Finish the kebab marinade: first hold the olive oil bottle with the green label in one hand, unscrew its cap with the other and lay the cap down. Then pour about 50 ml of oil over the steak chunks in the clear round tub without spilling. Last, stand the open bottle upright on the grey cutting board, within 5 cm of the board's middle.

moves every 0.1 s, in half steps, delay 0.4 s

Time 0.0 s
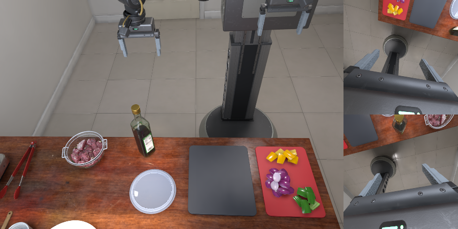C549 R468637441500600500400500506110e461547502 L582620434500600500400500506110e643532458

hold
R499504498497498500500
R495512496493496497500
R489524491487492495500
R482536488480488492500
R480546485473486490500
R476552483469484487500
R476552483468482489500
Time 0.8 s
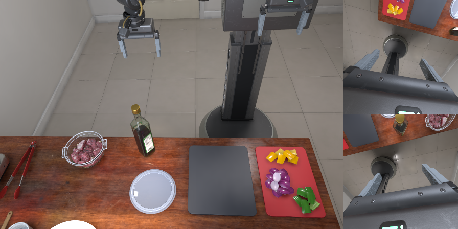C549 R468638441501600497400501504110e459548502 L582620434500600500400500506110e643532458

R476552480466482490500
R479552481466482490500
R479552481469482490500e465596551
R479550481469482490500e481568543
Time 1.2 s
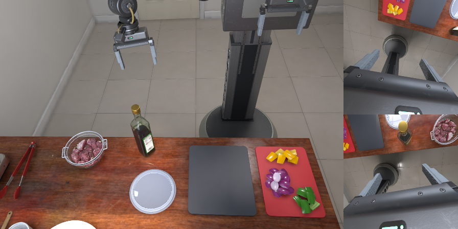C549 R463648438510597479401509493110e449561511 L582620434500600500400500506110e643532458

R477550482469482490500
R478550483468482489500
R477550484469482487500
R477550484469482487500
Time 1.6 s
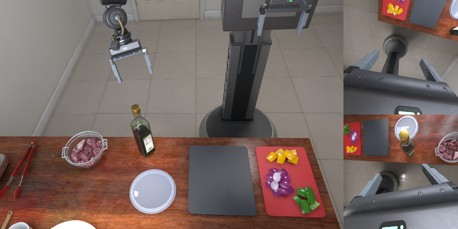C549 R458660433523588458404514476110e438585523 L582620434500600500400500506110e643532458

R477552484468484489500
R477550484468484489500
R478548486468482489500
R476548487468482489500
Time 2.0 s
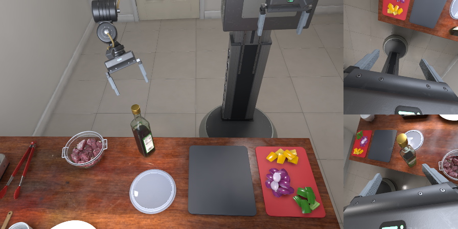C549 R455668430535576446409515462110e437590527 L582620434500600500400500506110e643532458

R476550487468482489500
R475550486468484489500
R477546484468484489500
R480550485468482489500
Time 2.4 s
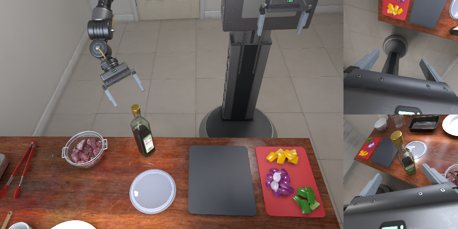C549 R450678427548560436415512448110e435599525 L582620434500600500400500506110e643532458

R481556484468482489500
R491564484474486491500
R505570482484494494500
R512560482
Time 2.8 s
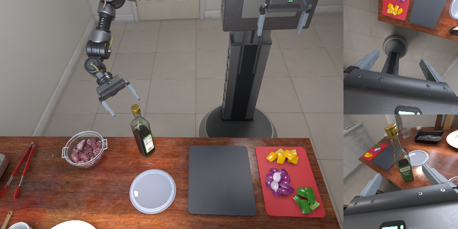C549 R445688424561540431423506436110e434614518 L582620434500600500400500506110e643532458

R514544485
R509524491500500500500
hold
hold
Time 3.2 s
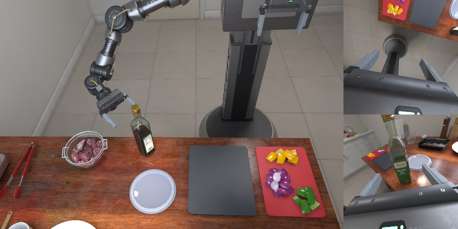C549 R444703420569526432429500429110e440641507 L582620434500600500400500506110e643532458

hold
hold
R512502489500500500497
R524506478500500500490
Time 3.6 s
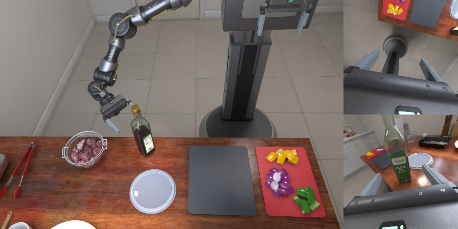C549 R446706419569525432430500429110e441644506 L582620434500600500400500506110e643532458

R540512462
R550516453500500500489
R556516448
R553516450501500502495
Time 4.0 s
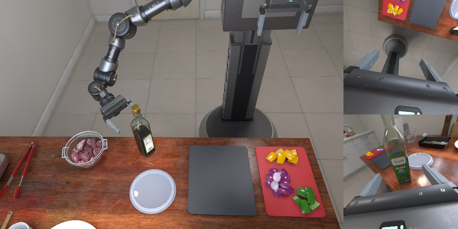C549 R448706417569525432430500429104e441644505 L582620434500600500400500506110e643532458

R543512457
R535512466500502500497
R528508473
R522508479500500500500
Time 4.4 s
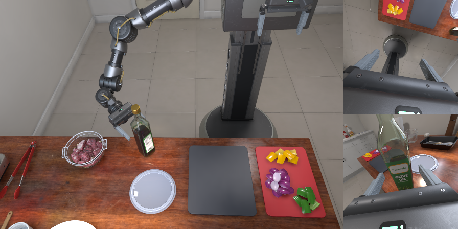C549 R457709409569525432430500429088e442646500 L582620434500600500400500506110e643532458

R514504488
hold
hold
R498498501500500500460
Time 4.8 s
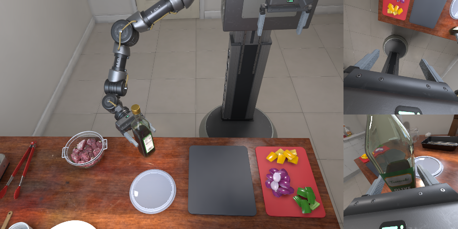C549 R464712402568526432429500429085e444648495 L582620434500600500400500506110e643532458

R498498501500500500460
R500500500500500500460
hold
R500500500500500500460
R500498500500500500460
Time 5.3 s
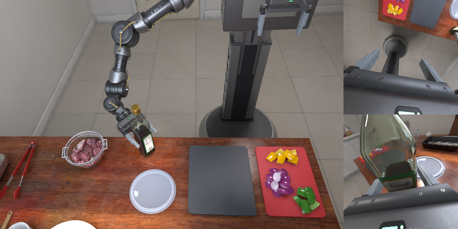C549 R465712401568526432429500429085e445648495 L582620434500600500400500506110e643532458

R501500502500500500490
R501500502500500500490
R501500502500500500490
hold
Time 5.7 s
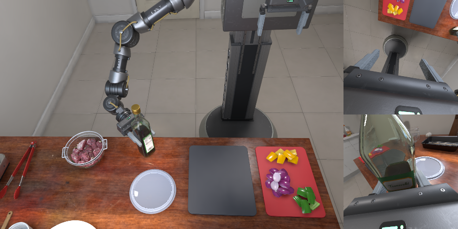C549 R465712401568526432429500429061e445648495 L582620434500600500400500506110e643532458

hold
hold
hold
R501486502
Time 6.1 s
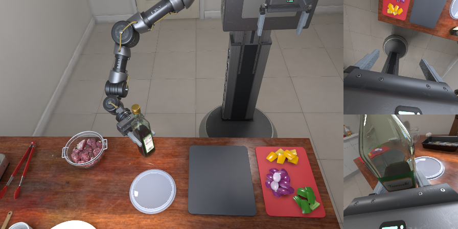C549 R465712401568526432429500429061e445648495 L582620434500600500400500506110e643532458

R501472502
R499452498
R500446500
R500448500
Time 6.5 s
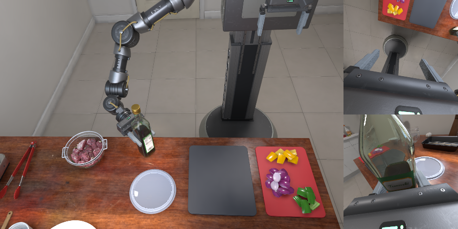C549 R465712401568526432429500429061e445648495 L582620434500600500400500506110e643532458

R502462503
R501478502
R500490500
hold
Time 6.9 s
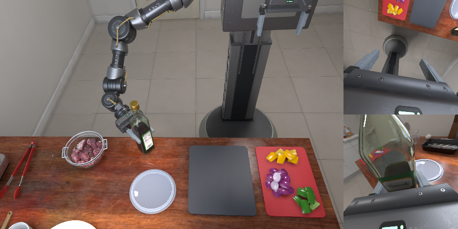C549 R464704401568526432429500429061e441641498 L582620434500600500400500506110e643532458

hold
hold
hold
hold
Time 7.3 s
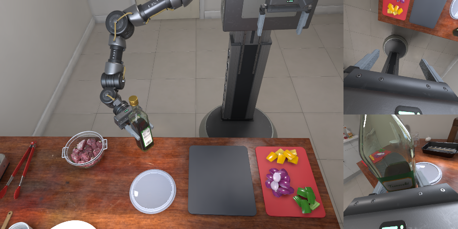C549 R464701401568526432429500429061e440639498 L582620434500600500400500506110e643532458

R502494503
hold
hold
hold
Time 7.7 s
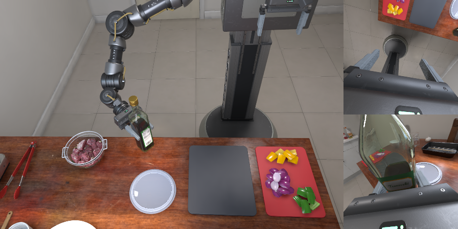C549 R464701401568526432429500429061e440639498 L582620434500600500400500506110e643532458

R517496500500502500500 L498510490500502500495
R536496499e497490500 L491524477500504500483
R562498501500504500500 L483544458500506500500
R576496500500506500500 L478556445500508500483
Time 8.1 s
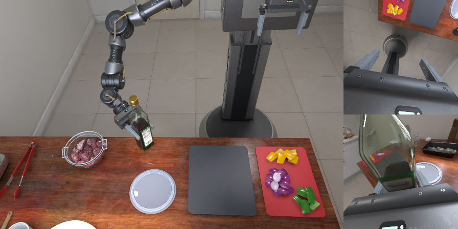C549 R465701402568526432429500429061e440639499 L582620434500600500400500506110e643532458

R594498502500508500500 L473568431500512500500
R603496501500508500500 L471572427498512501489
R609496502500508500500 L472568432498512501500
R609496502500508500500 L476558441498510501496
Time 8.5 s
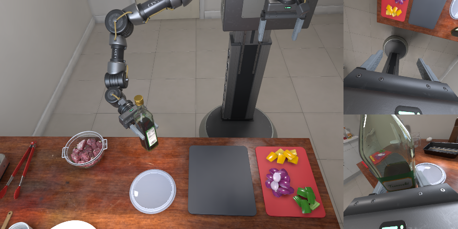C549 R471701401567526431428500430061e440637499 L580624430500600500400500508093e639534455

R610496503500508500500e510522483 L483544455498506501500
R609496502500508500500e514528475 L489530471498504501500
R612496502500508500500e519536472 L495514486
R612496502499508498500e525546470
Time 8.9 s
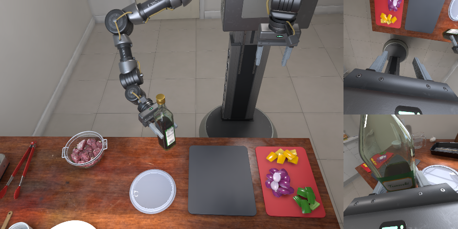C549 R491701401563526427424500435061e440638500 L574638416500600501401500516069e629545447

R610496503499510498500e531552468
R607496503500510500500
R606498501500508500500
R608498500500508500500
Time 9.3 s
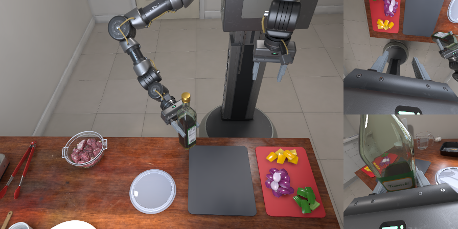C549 R512701402558526423420500440061e443644496 L571645409500600500402500520065e624551443

R610498501499508498500
R610496503500508497500e571574462
R607498503502508499500e578574465
R607496503500508500500e587576468
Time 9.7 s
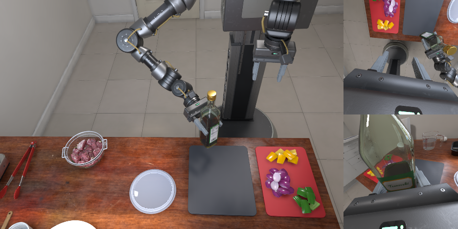C549 R536701402552526419416499446061e453659487 L571645409500600500402500520065e624551443

R597498503500508500500e590570476
R583498503500506500500e582558484
R560498502500504500500e562540491
R541498503499504498500e544528493
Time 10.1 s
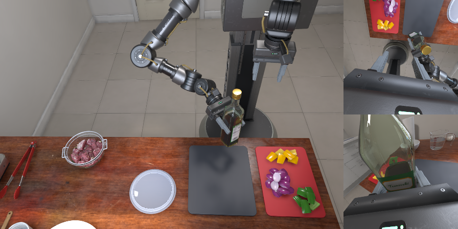C549 R555701402548526416413500450061e464670482 L571645409500600500402500520065e624551443

R518496502e524512496
R507498503e509504499
hold
hold
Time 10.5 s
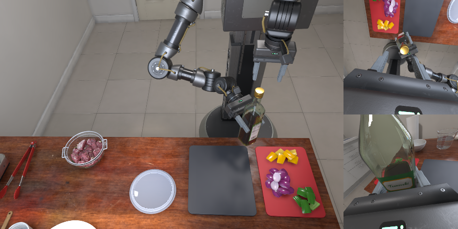C549 R572702402544526414411500454061e480682479 L571645409500600500402500520065e624551443

hold
hold
L501498502
hold
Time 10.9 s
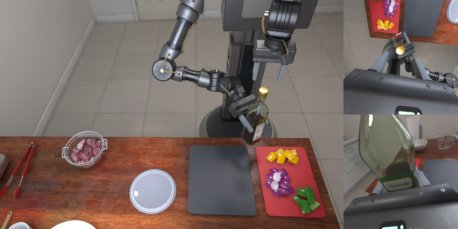C549 R575702402543526413410500456061e483684478 L571645409500600500402500520065e624551443

hold
hold
L501512502500500500496
L502526503
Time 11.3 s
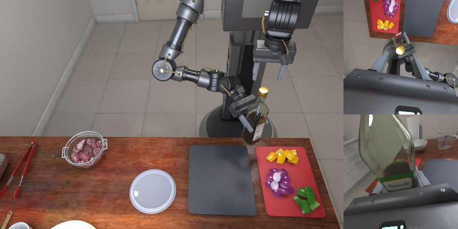C549 R575702403543526413410500456061e483684478 L571645409500600500402500520065e625551443

L502540503500500500494
L501546502500500500494
L501544502
L501536502500500500494
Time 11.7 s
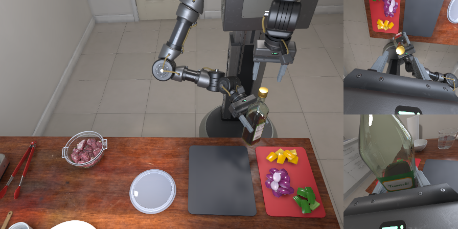C549 R575702403543526413410500455061e483684478 L571645409500600500402500520065e625551443

L501530502
L500528503500500500496
L500526503
L501522502
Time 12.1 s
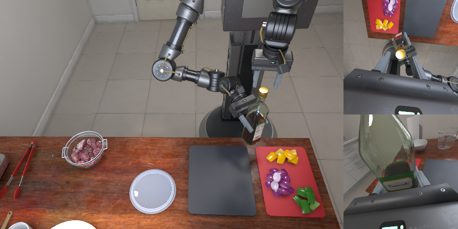C549 R575702402543526413410500456061e483684478 L572654409500600500402500520055e624555440

L501514502
hold
hold
L501498502498500501494
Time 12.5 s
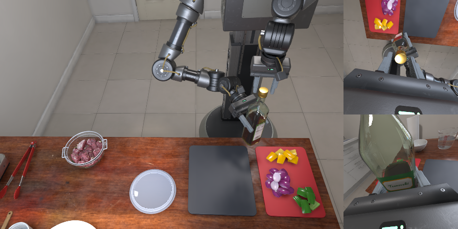C549 R575702403543526413410500456061e483684478 L572660409500600500402500520045e623559438

hold
L501498502500500500500
hold
L500500500500500500494
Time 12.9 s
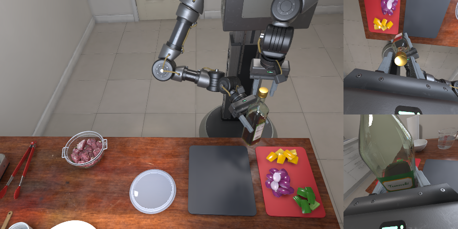C549 R575702403543526413410500455061e483684478 L572662409500600500402500520045e623560437

hold
L501500502500500500494
hold
hold
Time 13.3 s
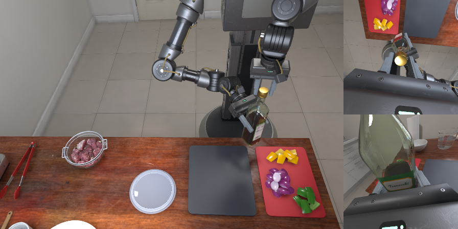C549 R575702403543526413410500456061e483684478 L572662409500600500402500520033e623560437

hold
L501498502500456500494
L501498502500412500500
L500498500500382500500
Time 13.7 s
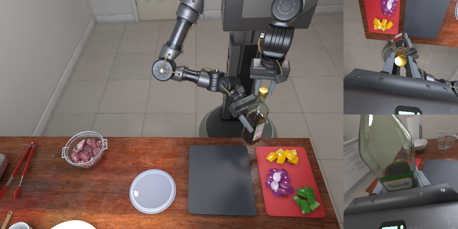C549 R575702403543526413410500455061e483684478 L572662409500600500402500520031e623560437

R499498498501506502500 L500500500500378500500
L500500500500380500500
L501500502500382500500
R500496503 L500500503500384500500
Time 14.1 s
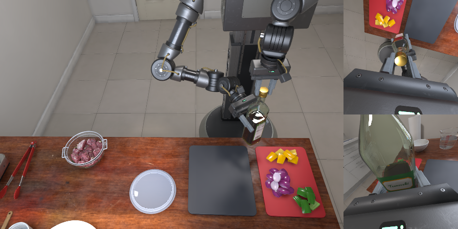C549 R575702403545525414411500453061e482683478 L572662409500600500400500494031e624561436

L500500503500384500500
L500500503500384500500
L501500502500382500500
L501500502500384500500
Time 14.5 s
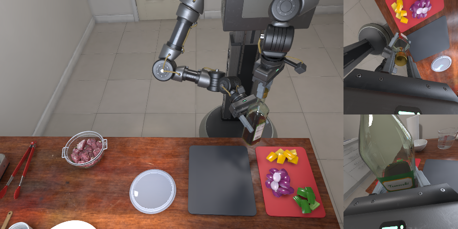C549 R575702403543526413410500456061e483684478 L572662409500600500437500422031e626566431

L501502502500384500500
L501502502500384500500e503514493
L500502503500382500500e499506498
L500500503500384500500e495496503
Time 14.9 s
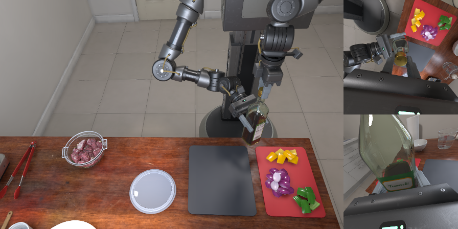C549 R575702403543526413410500456061e483684478 L572661409500600500512500401031e628572428

L500500503500384500500e496500501
L500502503500384500500e497498502
L501502502500382500500
L501502502502384499500e497502500
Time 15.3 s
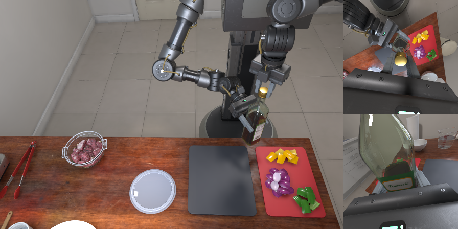C549 R575702403543526413410500456061e483684478 L572661409500600500586500449031e629575426

L501502502500384500500e497496502
L500502503500384500500e497498502
L500504503500384500500e497500502
L500502503500382500500
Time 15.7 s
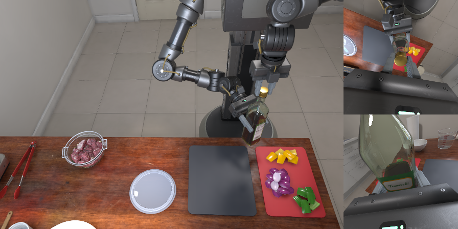C549 R575702403543526413410500456061e483684478 L572661409500600500599500516031e629575426

L500502503500384500500e497502500
L500504503500384500500e497502500
L500504503500392500500e497496502
L500504503500428500500
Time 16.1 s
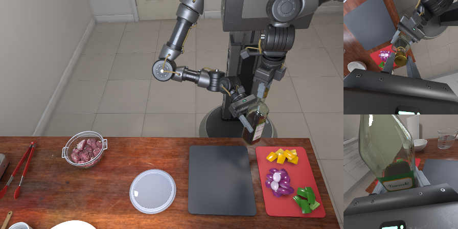C549 R575702403543526413410500456061e483684478 L572661409500600500557500582031e629575426

L501504502500470500500
hold
hold
hold
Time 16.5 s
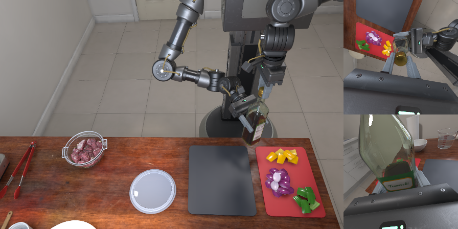C549 R575702403543526413410500456061e483684478 L572661409500600500481500598031e629575426

L500500503
L500496503
L500492503
L500490503
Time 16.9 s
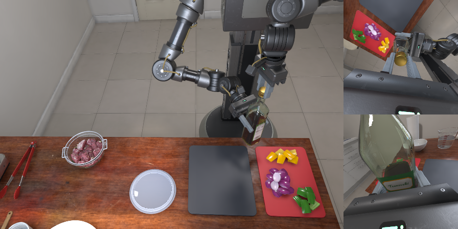C549 R575702403543526413410500456061e483684478 L572661409500600500468500595031e629575426

L500490503
hold
L500496500
hold
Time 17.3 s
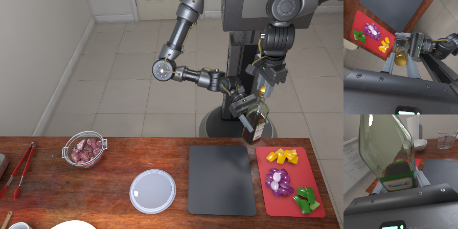C549 R575701403543526413410500456061e483684478 L572660409500600500468500595031e629574426

hold
L501486502
L501472502
L501464502
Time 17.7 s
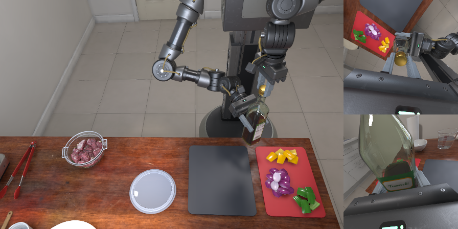C549 R575702403543526413410500456061e483684478 L572659409500600500468500595031e629573426

R498498501 L500464503e500468517
R484498502500500497500 L500472503500504500500e500468517
R464496501501502494500 L500480503500508500500
R435496502502504489500 L500488500500514500500
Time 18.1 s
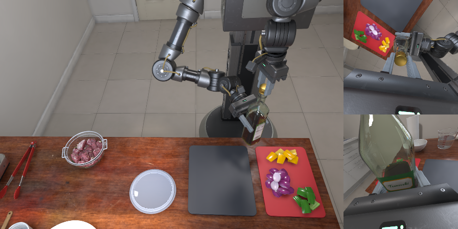C549 R575702403543526413410500456061e483684478 L572656409500600500468500595031e629571428

R414498499502508486500 L500494500500516500500
R397498499504508485500 L501514502500514500500
R390498499503510483500e424446534 L501534502500508500500
R384498498503510483500 L501560502500508500500
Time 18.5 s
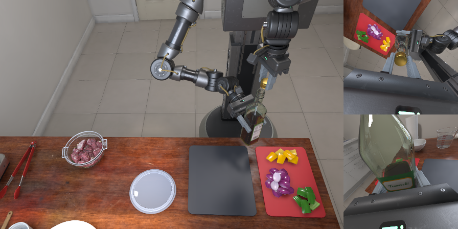C549 R572702403543526413410502456061e480682479 L572651409500600500471500596031e629567430

R383500497503510483500 L501582502500510500500
R383498497505510482500 L504600502500512500500
R385498500505510482500 L503606500500512500500
R385498500503510483500 L504610502498512501500e486568480
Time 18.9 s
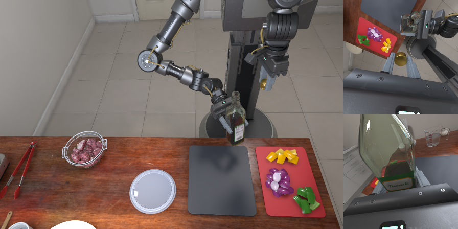C549 R552702402541524412409513461061e466674485 L572653409500600500479500598031e629568429

R385498500503510483500 L502612503498512501500e488568484
R385498500503510483500 L502610503498512501500e488570486
R384498498506510484500 L501612502500512500500e485578489
R384498498506510484500 L503612500500512500500e486592490
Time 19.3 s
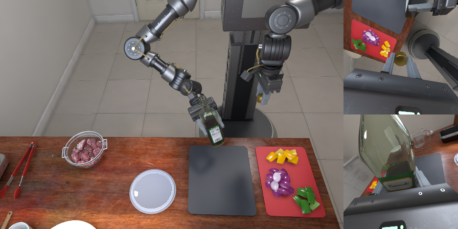C549 R529702401538521410409526468061e453663493 L572672409501600500487500599031e628580424

R384498498503510483500 L503610500498512501500e494602492
R382498500503512483500 L504612502498512501500e495606493
R385498500503512483500 L504610502498512501500e496608501
R385498500505510482500 L502604503e491596509
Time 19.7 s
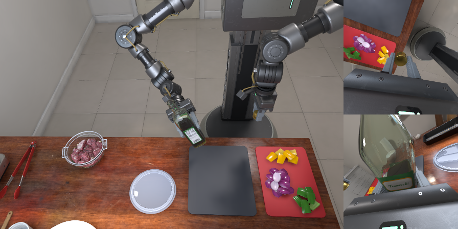C549 R506703401534520408411537475061e446652500 L572695410500600500496500600031e625594422

R385500500505510482500 L502598503500504500500e493596515
R384498498505510482500 L500576500
R385498500503512483500 L503558500
R382498500503512483500 L502538499498500501500
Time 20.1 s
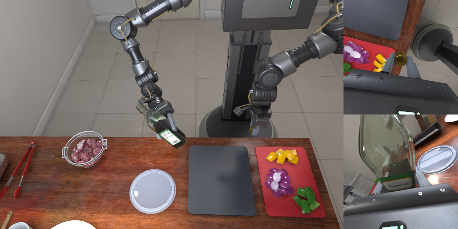C549 R482703400530518406414549482061e442645505 L572717409500600500504500600031e623615421

R390498499503510483500 L501526502e500528507
R397498499504510485500 L501518502e502526506
R412498501505508487500 L501516502e502524506
R434498500503506490500 L502510499
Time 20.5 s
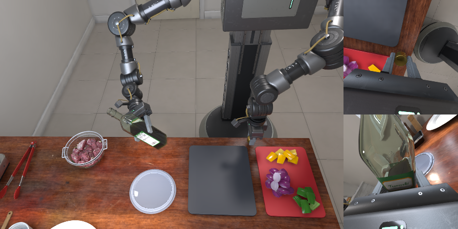C549 R459703400526518405421560490061e440643507 L573734410501600500506500600031e621630424

R457496501501504494500 L501504502
R478496501500504497500
hold
hold
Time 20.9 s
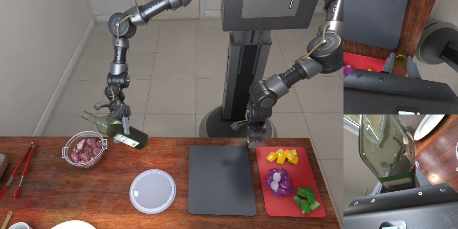C549 R438704399522518404427568496061e441644506 L573739410500600500506500600031e621636425

R504494502499500498500
hold
hold
L503498500500500500519
